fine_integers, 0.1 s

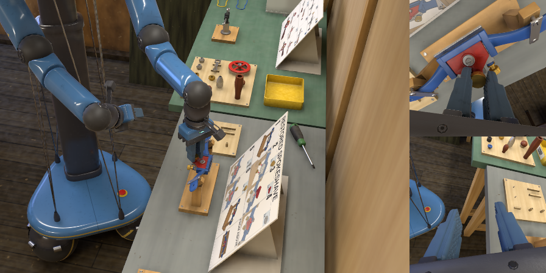R 496 130 196, -62 55 -56, 37 84 41, 46. L 666 279 139, 0 0 -100, 29 -96 0, 20. Base. Camera 1702 -115 1157, -70 29 -65, 34 94 4
49590,13028,19619,-2312,-22432,-6914,4552,66602,27931,13936,-31052,-4628,59,1959,0,0,0

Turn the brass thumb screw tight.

49583,13078,19616,-2314,-22435,-6910,4552,66610,27990,13903,-31060,-4589,64,3459,-2,2,2
